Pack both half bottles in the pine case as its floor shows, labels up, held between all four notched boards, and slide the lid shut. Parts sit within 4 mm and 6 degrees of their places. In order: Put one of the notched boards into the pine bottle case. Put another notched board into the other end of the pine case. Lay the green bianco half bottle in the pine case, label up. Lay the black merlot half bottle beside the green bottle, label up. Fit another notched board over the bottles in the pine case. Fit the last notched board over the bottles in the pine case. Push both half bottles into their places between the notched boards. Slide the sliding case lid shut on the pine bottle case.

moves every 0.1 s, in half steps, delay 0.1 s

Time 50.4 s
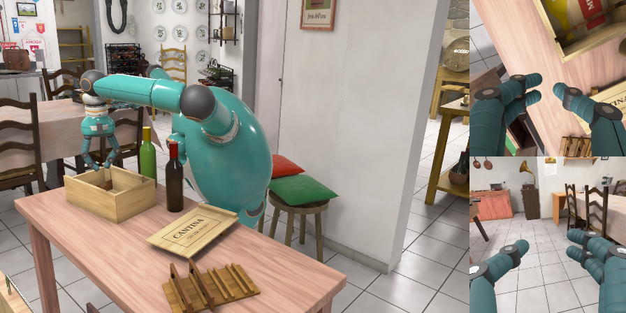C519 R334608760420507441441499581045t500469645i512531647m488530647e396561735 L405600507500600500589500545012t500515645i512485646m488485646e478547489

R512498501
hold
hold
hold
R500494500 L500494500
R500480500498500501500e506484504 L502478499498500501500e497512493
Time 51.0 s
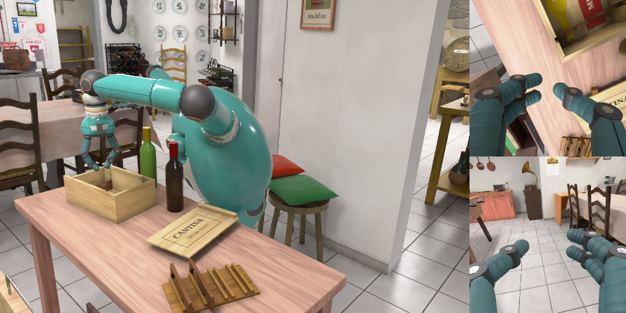C519 R336608760421507440439500580045t500469645i512531647m488530647e396561736 L405600507500600500589500545012t500515645i512485646m488485646e478547489

R501462502499500503500e515464508 L503456501499500503500e495516489
R503450501499500503500e523450511 L504444498499500503500e495504494
R502452499e526448512 L502448499e491496500
R500462500e526454512 L501460502e491496504
R500470500e527460516 L498472501e490498507
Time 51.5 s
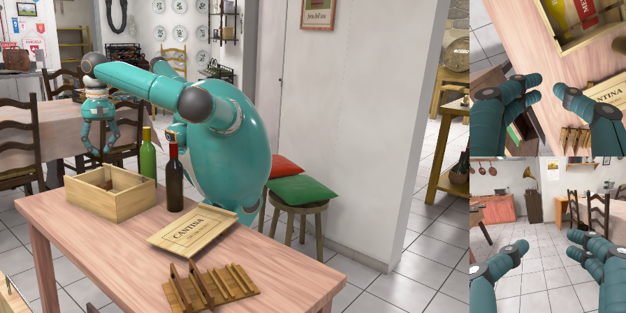C519 R336596760421504439439500580045t500469645i512531647m488530647e401551737 L406587507498600499589502545012t500515645i512485646m488485646e476548487

R499484498503498496500e530468521 L496490497501500497500e491504509
R497500499e520482515 L496510497e490514507
R497506499501500497500 L496512497501500497500
hold
R499498498500500500500 L500496500
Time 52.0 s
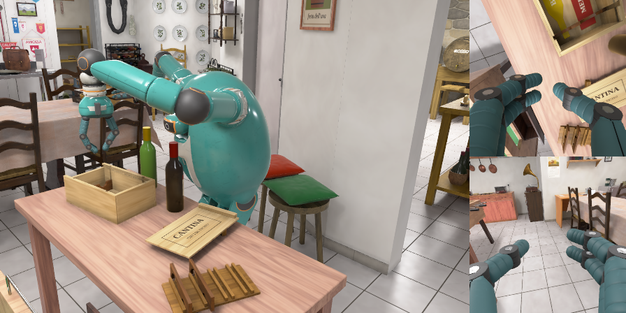C519 R336594760421507439439500579045t500469645i512531647m488530647e407545741 L405586507501600500589499545012t500515645i512485646m488485646e474550489

hold
hold
B499502500
B498504501
B498506502
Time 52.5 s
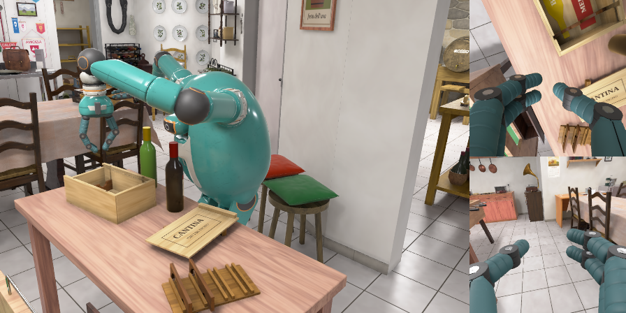C519 R336594760421507439439500579045t500469645i512531647m488530647e406545741 L406586507501600500589500545012t500515645i512485646m488485646e474550489

B498509503
R500498500 B497511504
B496513504
B495515505
B494517506
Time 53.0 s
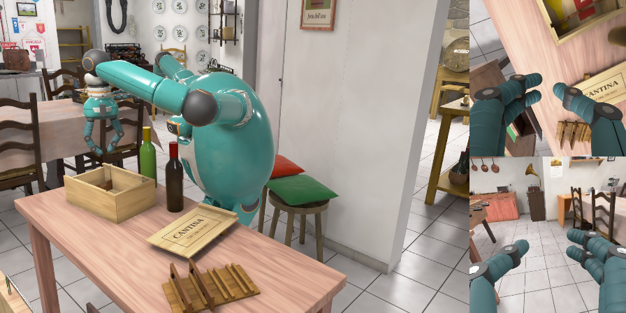C519 R338594754422507438438500578045t500469645i512531647m488530647e409545736 L411586502501600500589500546012t500515645i512485646m488485646e480550485

B493519506
B493521507
B493523508
B492525508
B491527508
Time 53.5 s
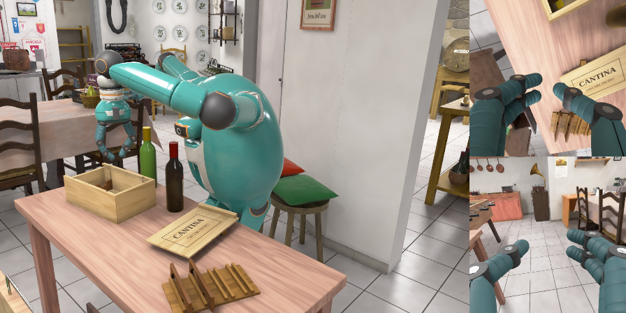C519 R343594743423507436436500577045t500469645i512531647m488530647e414545726 L422586493500600500588500548012t500515645i512485646m488485646e491550477

B490529509
B490530510
B490532511
B489533511
B489534511
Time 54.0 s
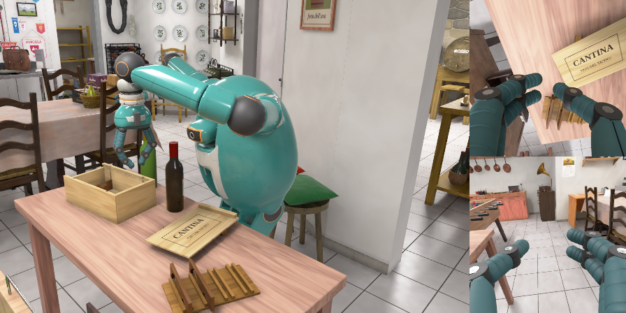C519 R352594724426507433433500574045t500469645i512531647m488530647e422545712 L441586478500600500586500552012t500515645i512485646m488485646e509550466

B488535511
B488536512
B488537512
B488538512
B487539512
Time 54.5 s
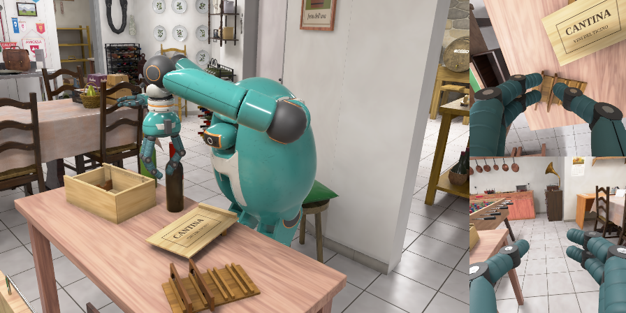C519 R362594704429507430430500571045t500469645i512531647m488530647e433545696 L462586462500600500583500555012t500515645i512485646m488485646e530550453

B487539513
B487540513
B486540513
B486540513
B487540513
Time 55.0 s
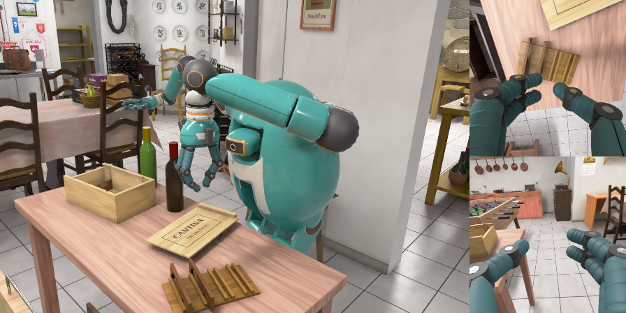C519 R375594683432507427426500568045t500469645i512531647m488530647e446545678 L487586445500600500580500559012t500515645i512485646m488485646e555550440

B487540513
B487540513
B487539513
B487539513
B487538513
